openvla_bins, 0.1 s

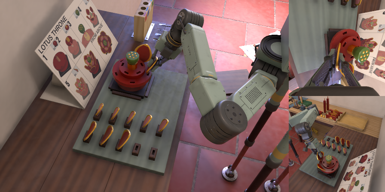R 33 -122 1170, -46 48 75, -85 -49 -21, 7. Base. Camera 971, 5 -64 -76

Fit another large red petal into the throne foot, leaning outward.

128 129 129 128 128 128 1 128 128 128
